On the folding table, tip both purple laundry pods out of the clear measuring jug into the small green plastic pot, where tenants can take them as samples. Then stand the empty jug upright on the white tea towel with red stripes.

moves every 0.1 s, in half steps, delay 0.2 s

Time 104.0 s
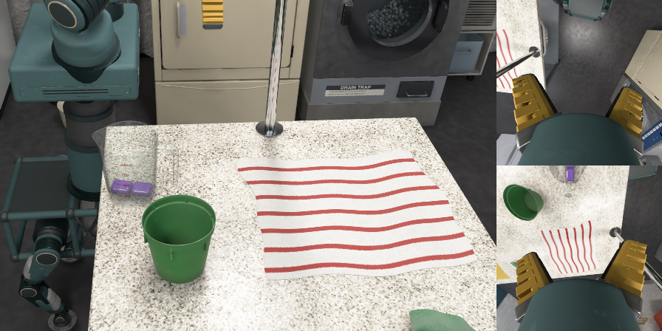C539 R490615496500600500487500599087e415556535 L491601616500600500488500599087e423554666

hold
R496510495500502506500
R491524486499506515500
R485550476499510526500
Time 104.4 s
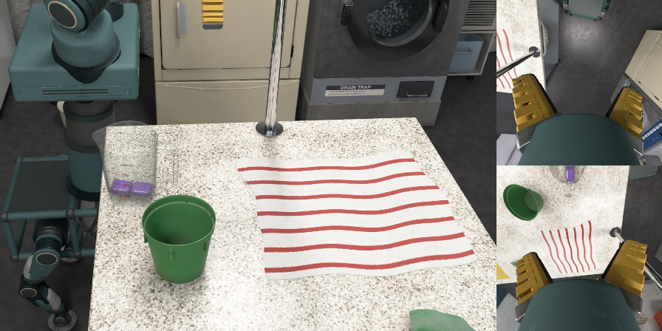C539 R490615496500600500487500599087e415556535 L491601616500600500488500599087e423554666

R485578469500512536500
R486606467500514542500
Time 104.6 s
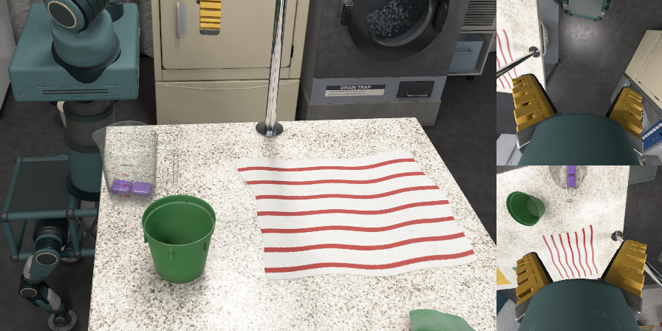C539 R489619495493600499490500599087e417556534 L491601616501600500488500599087e423554666

R489622468500514542500
R488630472500514542500
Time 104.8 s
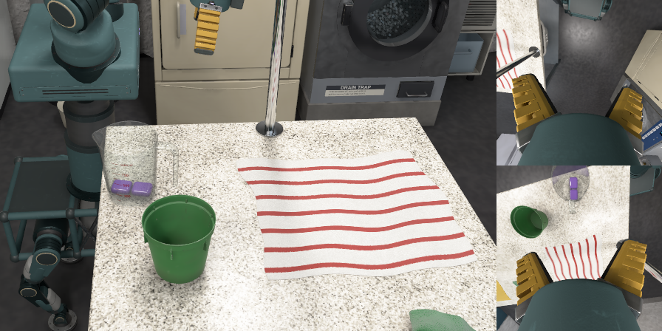C539 R487628491479598500494499600087e423558531 L491601616501600500488500599087e423554666

R485634480499514540500
R483628487497512535500
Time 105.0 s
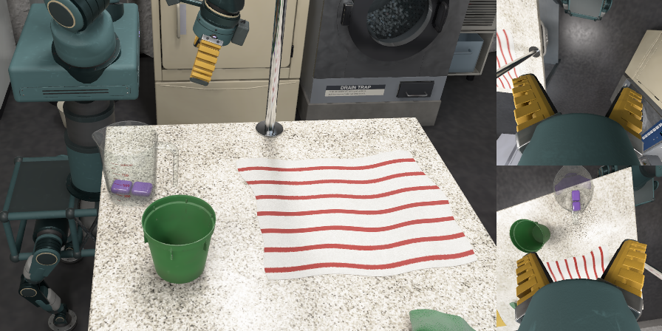C539 R486641488465594502500498600087e433561527 L491601616501600500488500599087e423554666

R482616491497510529500
R483592495500506517500
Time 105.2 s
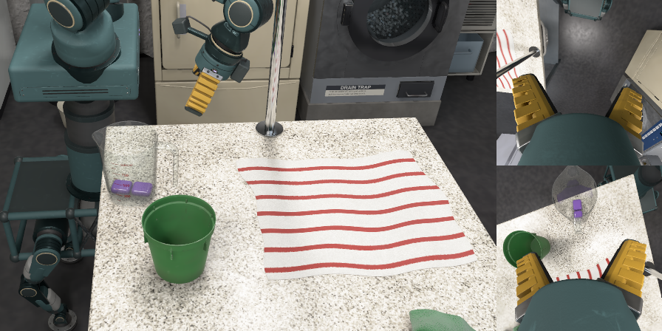C539 R484655486452588504505498600087e443567522 L491601616501600500488500599087e423554666

R485568499
R489540500
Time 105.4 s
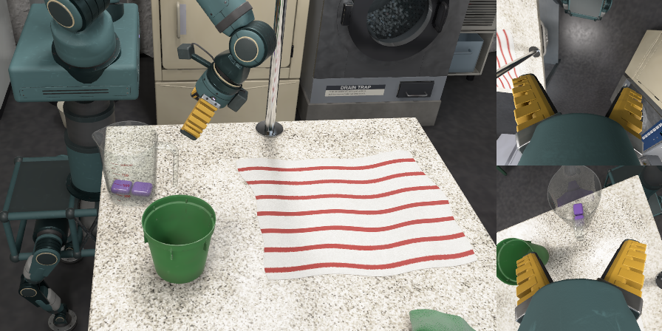C539 R483666485444583505508500600087e451573519 L491601616501600500488500599087e423554666

R496516501
hold
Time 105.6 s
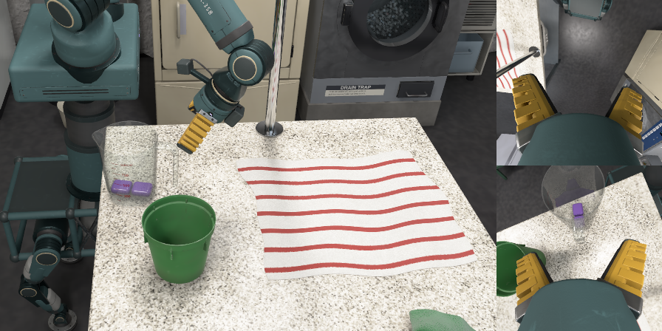C539 R481673485443582506509499600087e455577517 L491601616500600500488500599087e423554666

hold
R498502501500500500485
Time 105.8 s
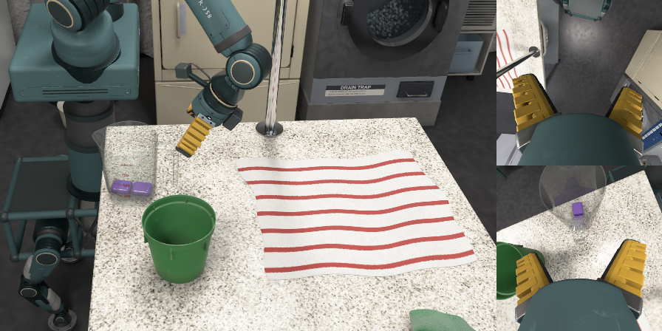C539 R481673485443582505509500600087e456577516 L491601616501600500488500599087e423554666

R490514501
R481528500498500501474
R475536500
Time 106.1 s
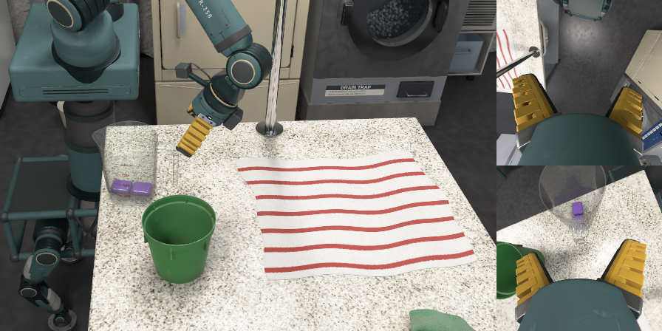C539 R481674485443582505509500600087e456577516 L491601616500600500488500599087e423554666

R473536501500502500500
R475534502
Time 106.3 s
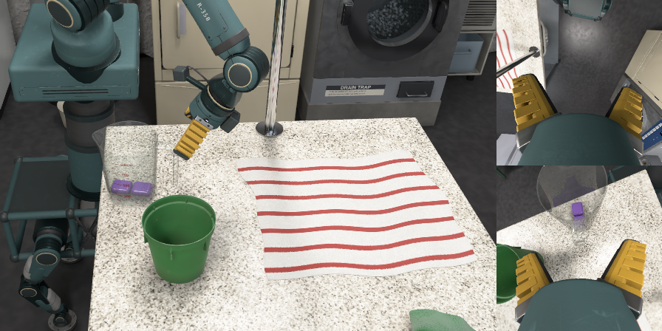C539 R479676485443582505509500600086e456578516 L491601616500600500488500599087e423554666

R482528502
R490516501
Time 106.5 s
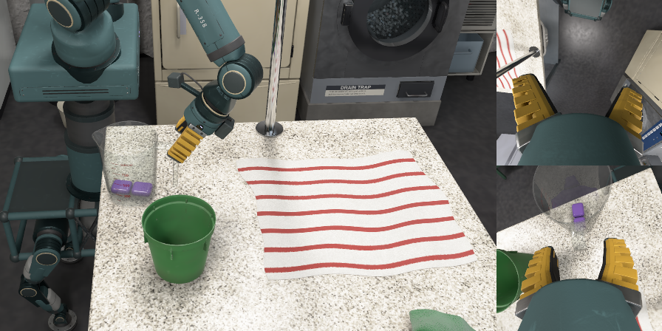C539 R476680485443582505509500600062e456578515 L491601616500600500488500599087e423554666

hold
hold
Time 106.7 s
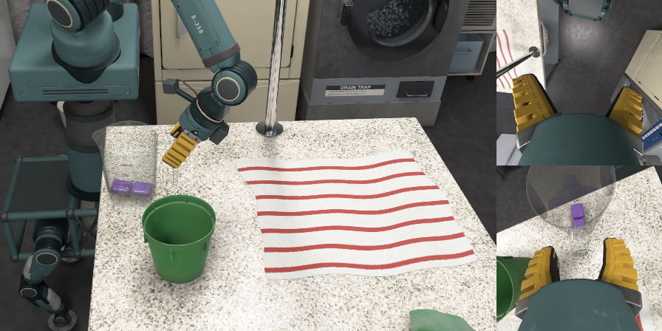C539 R474683486443582506510500600062e457579515 L491601616500600500488500599087e423554666

R500500500500500500460
R500500500500500500460
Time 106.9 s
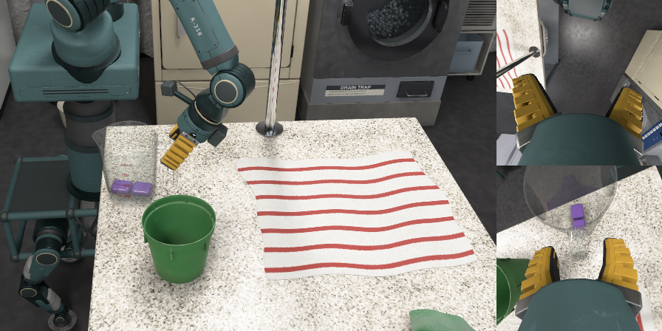C539 R474684486443582506510500600062e457579514 L491601616500600500488500599087e423554666

R500500500500500500460
R500500500500500500460
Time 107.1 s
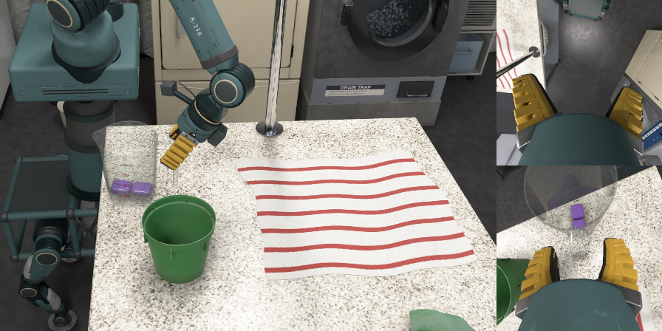C539 R474684486443582506510500600062e457579514 L491601616500600500488500599087e423554666

R500500500500500500466
hold
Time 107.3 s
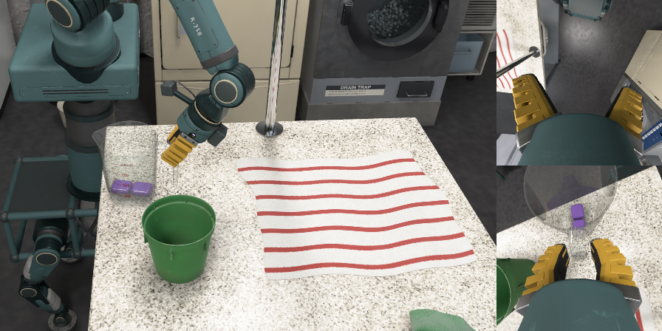C539 R474684486443582506510500600025e457579514 L491601616500600500488500599087e423554666

hold
hold
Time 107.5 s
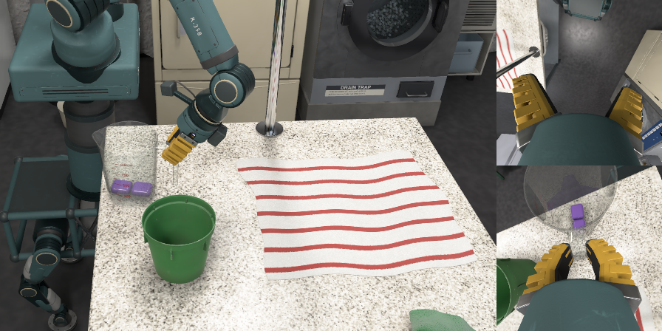C539 R474683486443582506510500600020e457579514 L491601616500600500488500599087e423554666

R498502501
R498490501
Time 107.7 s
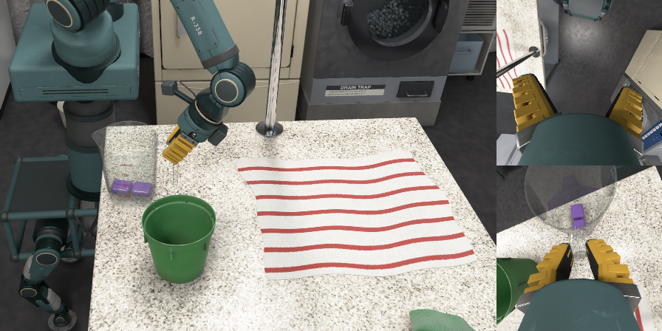C539 R474683486443582505510500600019e457579514 L491601616500600500488500599087e423554666

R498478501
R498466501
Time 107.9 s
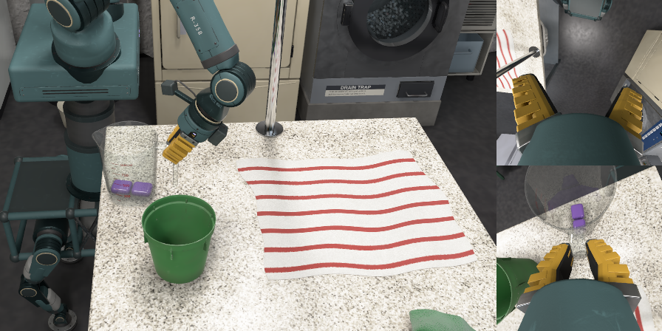C539 R474683486443582505510500600019e457579514 L491601616500600500488500599087e423554666

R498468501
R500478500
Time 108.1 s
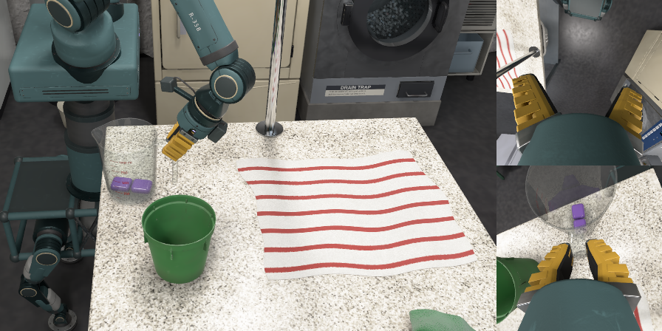C539 R474681486443582506510500600018e455578515 L491601616500600500488500599087e423554666

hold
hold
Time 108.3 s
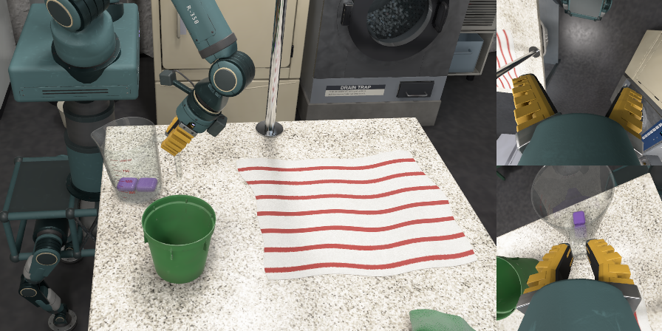C539 R474677486443582505510500600021e454576516 L491601616500600500488500599087e423554666

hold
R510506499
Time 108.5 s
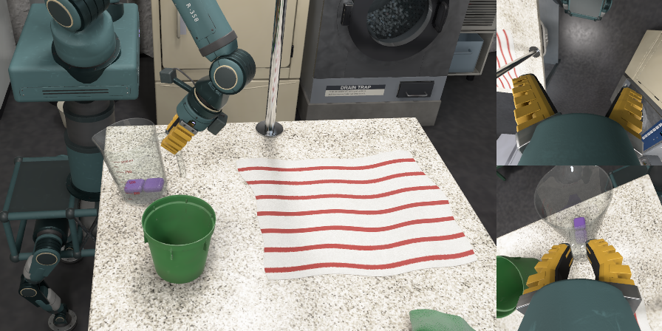C539 R474677486443582506510500600022e453576516 L491601616500600500488500599087e423554666

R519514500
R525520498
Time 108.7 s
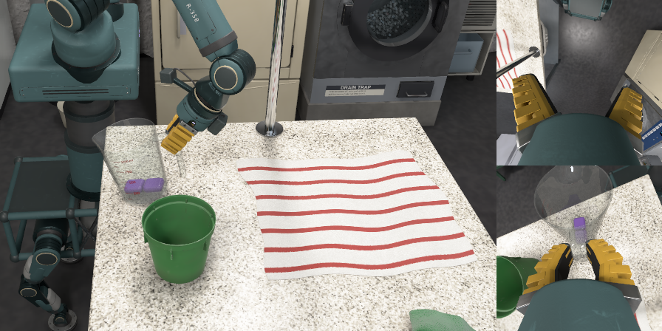C539 R474677486443582506510500600022e453576516 L491601616500600500488500599087e423554666

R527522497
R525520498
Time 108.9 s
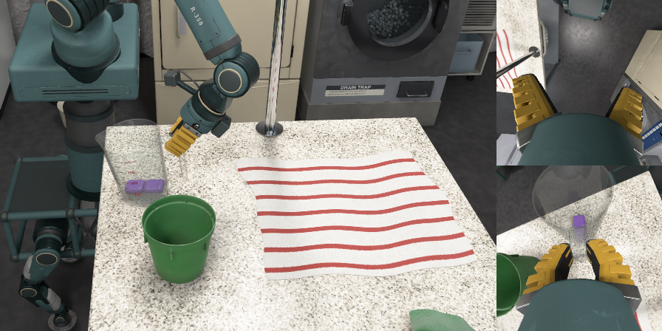C539 R476679486443582506510500600022e455577516 L491601616501600500488500599087e423554666

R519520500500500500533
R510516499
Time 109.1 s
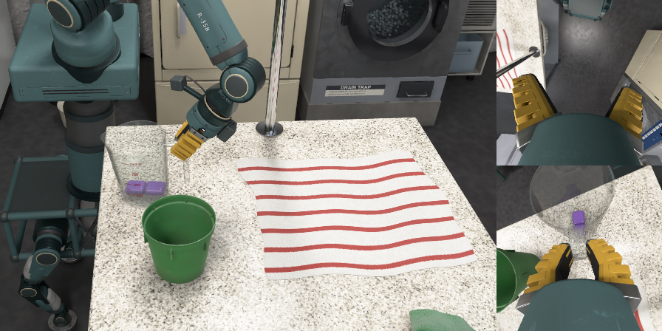C539 R479681485443582506510500600020e457580515 L491601616500600500488500599087e423554666

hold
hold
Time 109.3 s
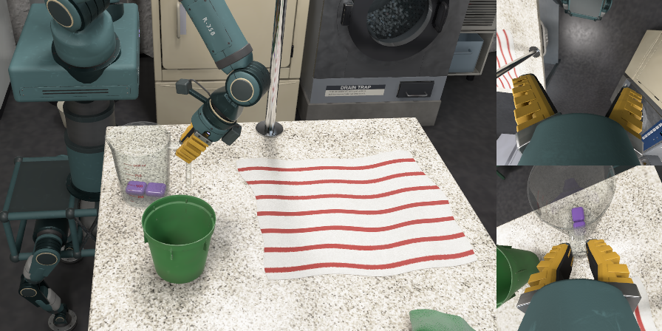C539 R481683485442581506510500600019e460581515 L491601616501600500488500599087e423554666

hold
hold
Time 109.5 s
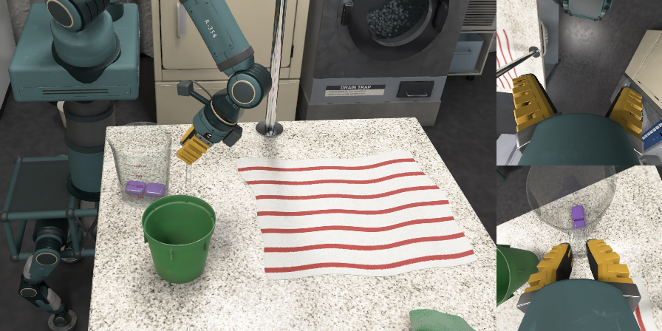C539 R481683485442581506510500600032e460582514 L491601616501600500488500599087e423554666

hold
hold
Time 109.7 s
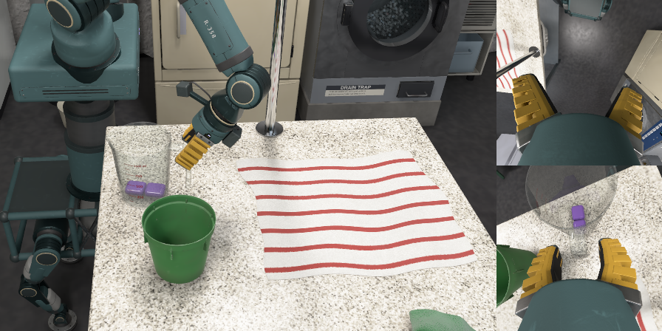C539 R481683485442582506510500600054e460582514 L491601616500600500488500599087e423554666

R502498499499500498507
R508490499
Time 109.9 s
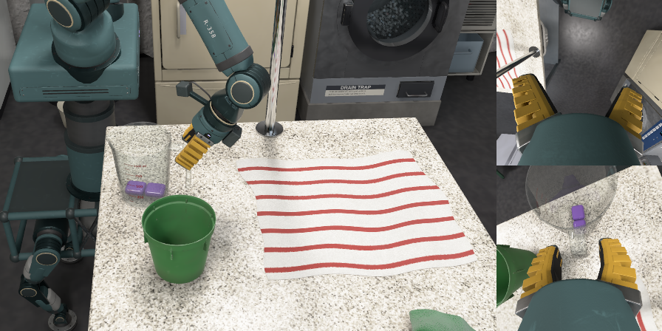C539 R481683485443582506510500600054e460582514 L491601616500600500488500599087e423554666

R515478499500498500516
R523466498
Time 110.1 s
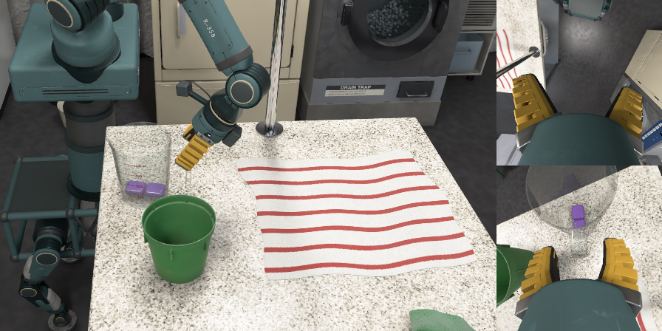C539 R481683485443582506510500600062e460582514 L491601616500600500488500599087e423554666

R529458498500500500510
R529462498
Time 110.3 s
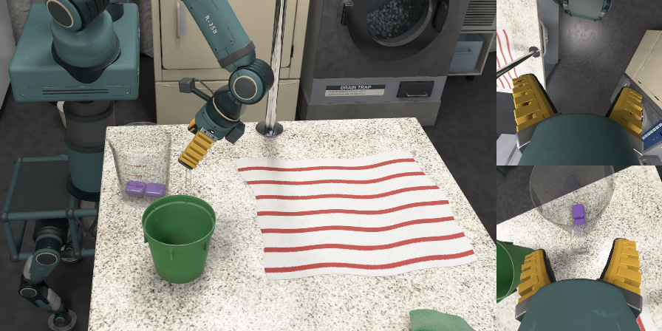C539 R483680485443582505509500600078e460581515 L491601616500600500488500599087e423554666

R523470498
R510484499
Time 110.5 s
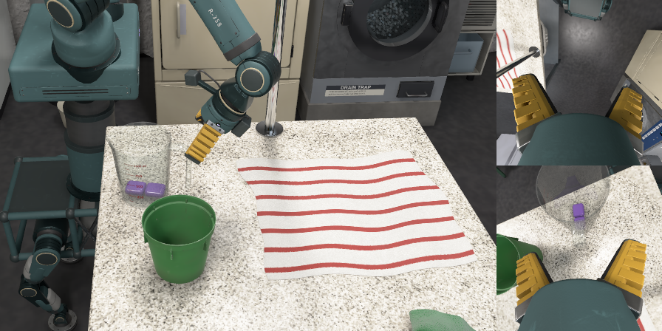C539 R486676485443582505509500600087e460581516 L491601616500600500488500599087e423554666

hold
hold
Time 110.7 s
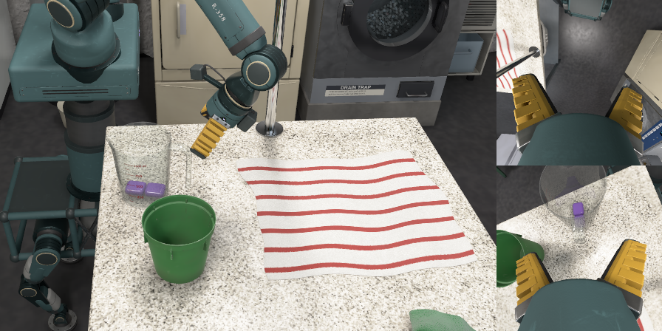C539 R488673484443582505509500600087e460580516 L491601616500600500488500599087e423554666

hold
R492514501500500500485
R481528500500502500474
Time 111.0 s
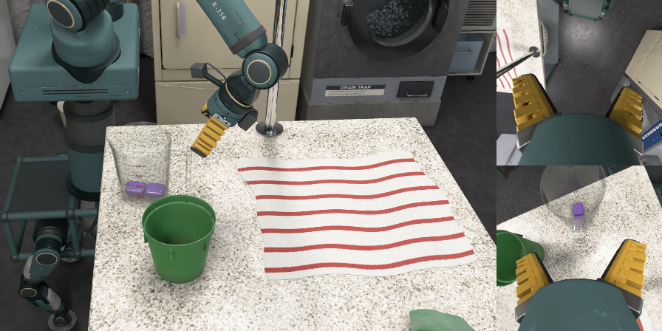C539 R488673484443582505509500600087e460580516 L491601616500600500488500599087e423554666

R473538501
R473538501500502500500
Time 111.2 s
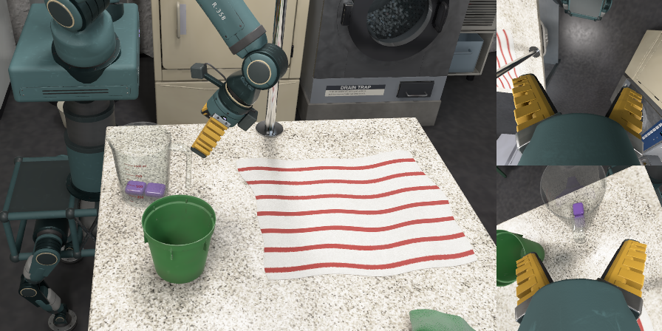C539 R488674484443582505509500600087e460580516 L491601616500600500488500599087e423554666

R476534504
R482528502
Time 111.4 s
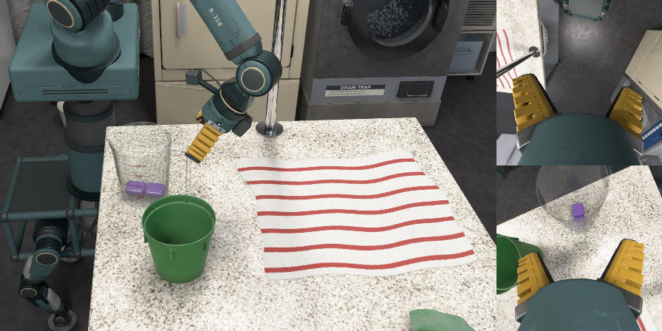C539 R485677484443582506510500599077e460581516 L491601616500600500488500599087e423554666

R488516502
hold
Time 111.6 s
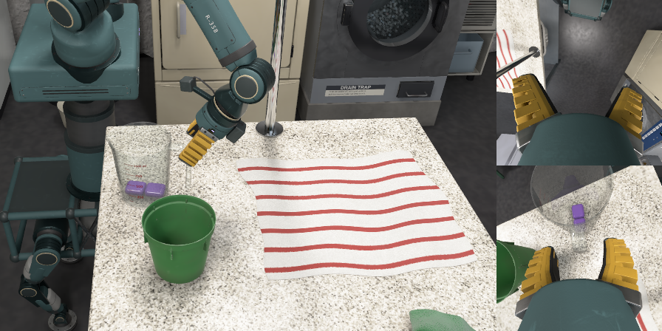C539 R482681485443582506511500599062e460581515 L491601616500600500488500599087e423554666

R500500500
R500500500500500500460
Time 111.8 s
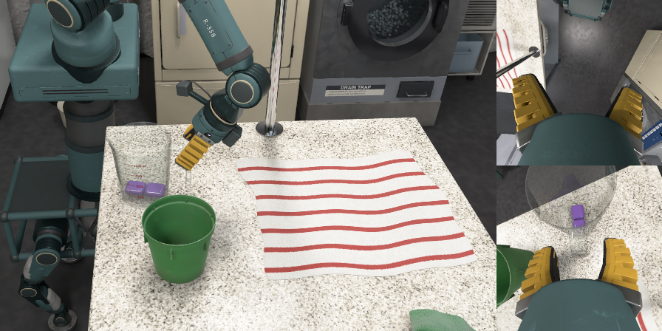C539 R481683485443582506510500599062e460582514 L491601616500600500488500599087e423554666

R500500500500500500460
R500500500500500500460
hold
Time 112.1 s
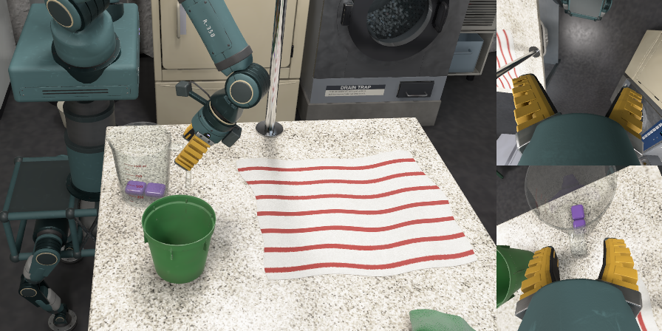C539 R481683485443582506511500599062e460582514 L491601616500600500488500599087e423554666

hold
R500500500500500500460
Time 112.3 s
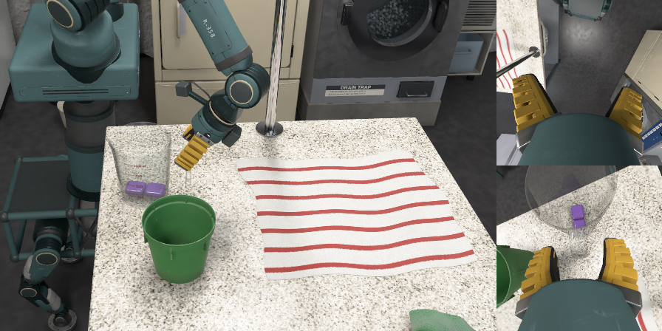C539 R481683485443582506511500599061e460582515 L491601616500600500488500599087e423554666

R500500500500500500476
hold
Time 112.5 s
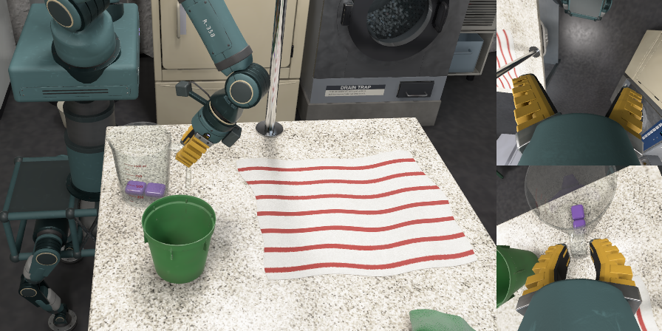C539 R481683485443582506511500599024e460582515 L491601616500600500488500599087e423554666

hold
hold
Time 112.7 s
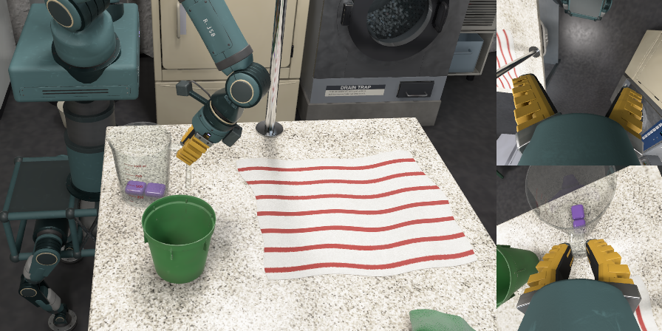C539 R481683485443582506510500599019e460582515 L491601616500600500488500599087e423554666

R498490501
R498478501
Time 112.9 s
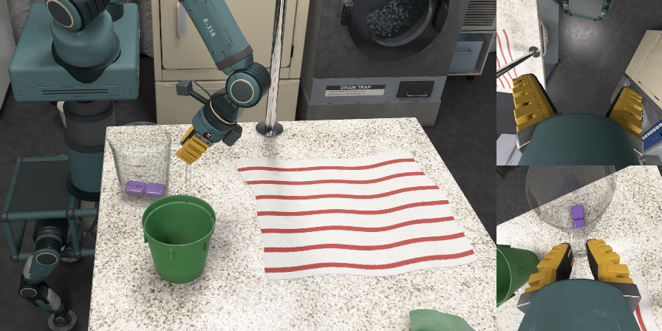C539 R481683485443582506510500599018e460582515 L491601616500600500488500599087e423554666

R500468500
R500466500
